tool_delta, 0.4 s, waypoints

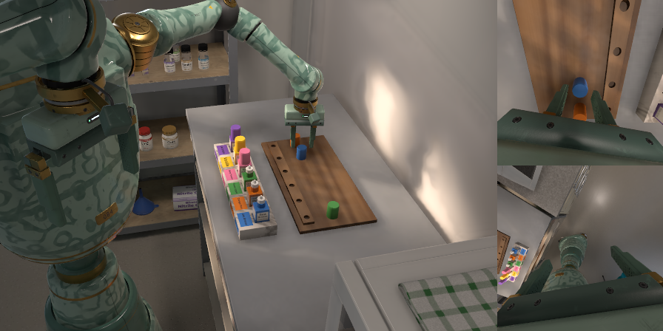R -188 379 476, 0 100 0, -54 0 -84, 110. L 161 815 1238, 0 100 -1, -100 0 1, 44. Base. Camera 879, 0 59 81, 100 0 0

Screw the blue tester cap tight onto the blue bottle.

R500500500 L501500527500500500501 B500500500
